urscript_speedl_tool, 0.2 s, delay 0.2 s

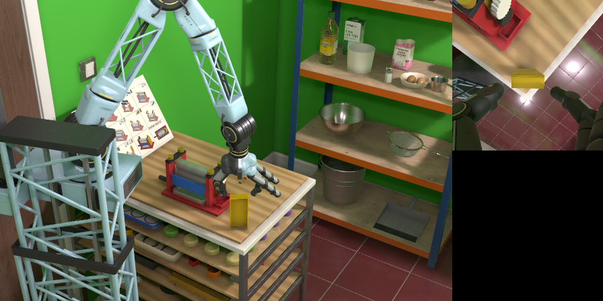R 40 1170 1707, 2 98 20, 100 -2 3, 77, tips 0 -51 175, 30 125 157, 0 49 178, -30 125 157. Base. Camera 1347, 0 51 86, 100 0 0

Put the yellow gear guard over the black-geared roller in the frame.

speedl(in_tool([0.030, 0.002, 0.001, 0.06, -0.46, -0.03]), a=5)
rq_move(125)
set_thumb([0.000, 0.000, 0.000])
set_index([0.000, 0.000, 0.000])
set_middle([0.000, 0.000, 0.000])
set_ring([0.000, 0.000, 0.000])
set_base([0.000, 0.000, 0.00])
